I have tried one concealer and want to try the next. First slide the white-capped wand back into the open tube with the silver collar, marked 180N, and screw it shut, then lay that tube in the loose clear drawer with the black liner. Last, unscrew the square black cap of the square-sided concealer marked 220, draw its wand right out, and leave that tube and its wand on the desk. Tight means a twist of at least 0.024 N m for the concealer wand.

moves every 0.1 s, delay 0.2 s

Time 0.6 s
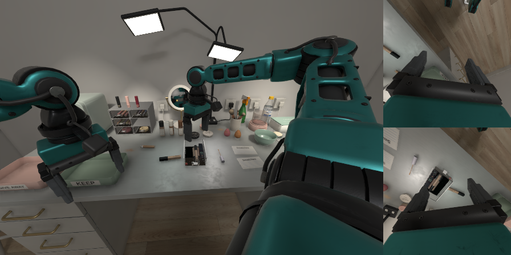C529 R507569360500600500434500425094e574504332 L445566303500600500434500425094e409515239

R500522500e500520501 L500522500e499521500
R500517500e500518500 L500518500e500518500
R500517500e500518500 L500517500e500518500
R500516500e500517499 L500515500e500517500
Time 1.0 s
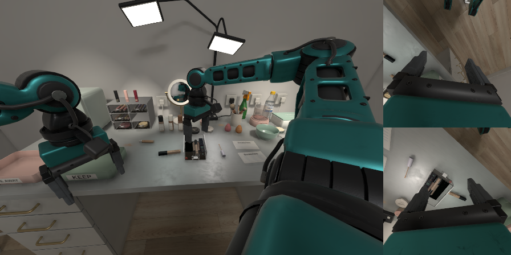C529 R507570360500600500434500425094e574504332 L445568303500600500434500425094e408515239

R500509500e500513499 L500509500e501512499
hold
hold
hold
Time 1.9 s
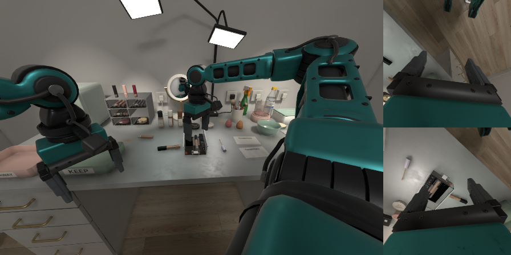C529 R507568360500600500434500425094e574504332 L445566303500600500434500425094e409514239

R505498507500509502500
R507498509501512503500
R509499511500515503500
R510499513500517504500
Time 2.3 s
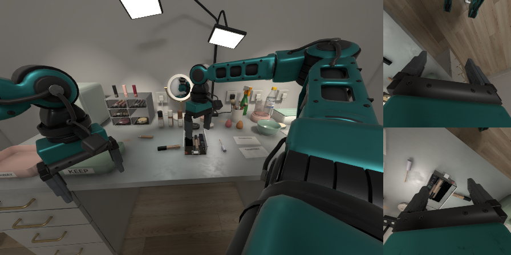C529 R509568363497600501425498434094e576506331 L445566303500600500434500425094e409514239

R510500514499520505500e513518498
R510501514498522506500e512521499
R510502514497524506500e511522499
R509504514497525506500e509523500
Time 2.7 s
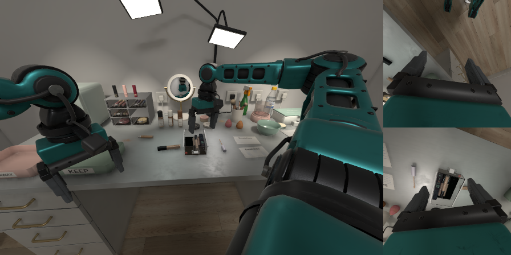C529 R513567369489599501409490459094e582513330 L445566303500600500434500425094e409514239

R506507514496526506500e506525502
R502508513494526506500e503528504
R499509512493526506500e500528505
R494510511492526506500e496526507
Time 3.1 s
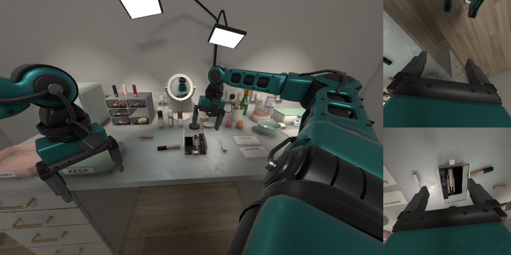C529 R516570375480598500402480499094e585524331 L445566303500600500434500425094e409514239

R489510510491525505500e492528509
R484510509491524504500e487527510 Le500500500
R479508509491523503500e483523512
R474505507491522503500e479519513
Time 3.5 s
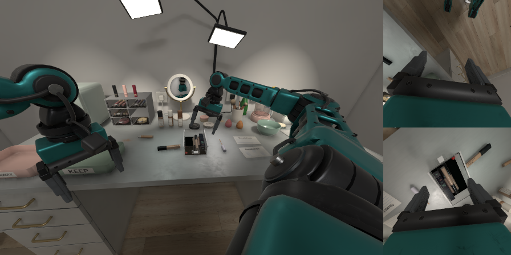C529 R512574379472596497409475534094e583534333 L445566303500600500434500425094e409514239

R470502506491521502500e476516513
R468499505492520500500e472512514
R466495504494518500500e471505514
R466491503495517499500e471499513
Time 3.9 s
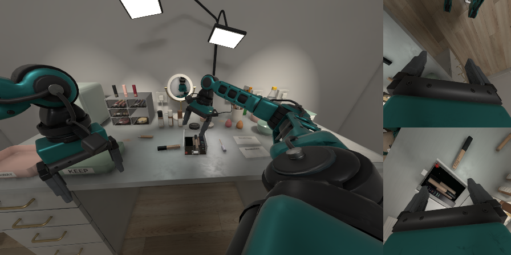C529 R498575383467594493430481568094e570544340 L445566303500600500434500425094e409514239

R466487503496516498500e469498512
R467485502497515498500e471494510
R470483502498515498500e474490508
R473480502500514498500e475488507 L500500500
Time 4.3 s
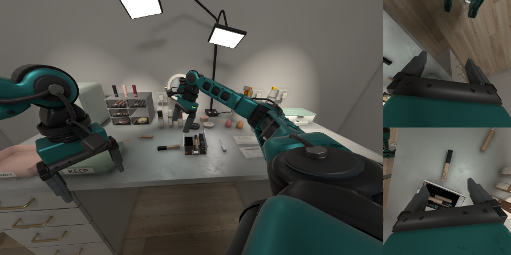C529 R485571384468595494446487583094e560543344 L445566303500600500434500425094e409514239

R475480500501513498500e476488506
R478480500501512498500e478485505
R482481501501510498500e481486503
R485482501502509498500e484487502
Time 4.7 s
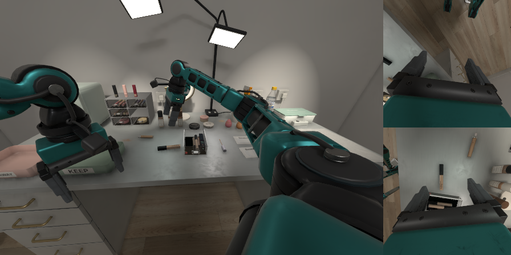C529 R472561384471596501466489593094e546537348 L445566303500600500434500425094e409514239

R488484500502508498500e487488500
R490487500502507499500e491489500
R493490500502505500500
R496493500501503500500
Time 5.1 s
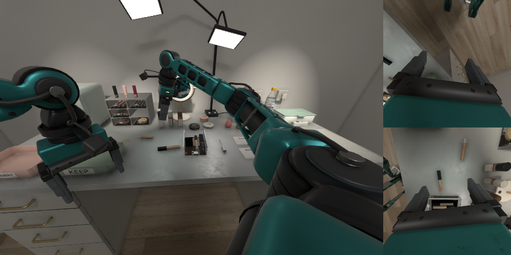C529 R467554385474596507478487597094e540532349 L445566303500600500434500425094e409515239

R498497500
hold
hold
hold
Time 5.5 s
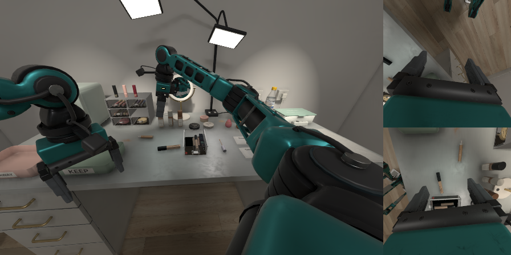C529 R465552385475596508481486597094e538530349 L445566303500600500434500425094e409515239

R493507504500501501460 L501499505501490498460
R486514508500503502460 L503499509502479496460
R479521512500505503460 L504499513503469493460
R474525516499507505463 L504498515503461490460
R469529519499510507500 L504497515502455488460
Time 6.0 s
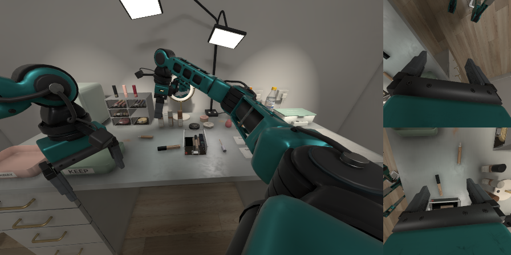C529 R461557387473596509484486598081e535533349 L446566305504600503452504412087e409515239

R465532521499512508500 L504497515501451486460
R464533521498512509500 L505497514499450484466
R465533520498512509500 L505497513497451483500e496500495
R470529518498511508500 L504497513495452482500
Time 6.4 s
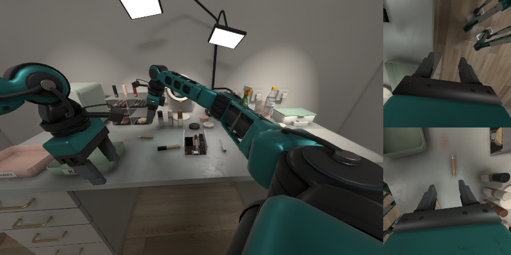C529 R447570395465593511500488599049e523538348 L448564312518597513522509403051e407517238

R475524515499509507500 L503497513493453481500
R481518511500507505500 L504497511492458481500
R487512508500504503500 L504497509492464483500
R493506505500502502500 L502498507494472486500
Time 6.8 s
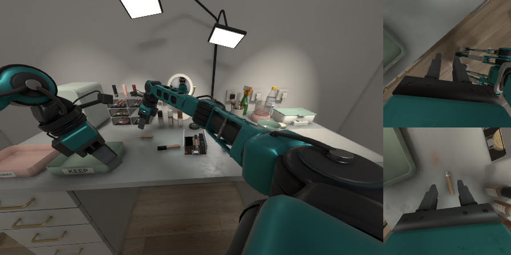C529 R435582403457589514516492598049e511541344 L450563318532592523580486442030e406517236

R497502502 L501499505495480490500
R499501501 L501500502497490495500
L501500501
L500500500500500500500
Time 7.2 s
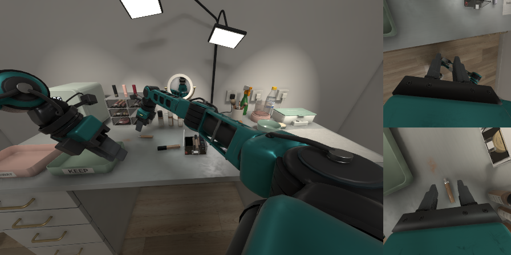C529 R432584404455588515519493598049e507541343 L451562320540587528591466477030e405518236

hold
R500501500500500500495 L500500500500499499500
R501510500 L501499502498492496500
R503521500 L501499505495484491500
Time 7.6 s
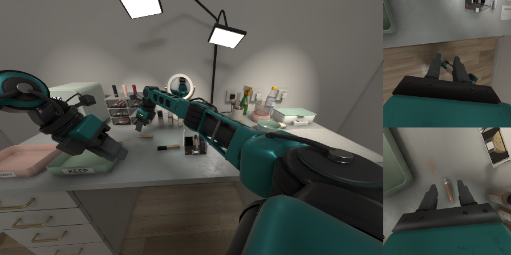C529 R432585404455588515519493598049e507541343 L451562320540587528591465479030e404518235

R504527500 L502498507492477486500
R503528500500500500495 L503498508489472482500
R502523500e502507498 L503497507488471481500
R500515500500500500494 L502498507489473482500
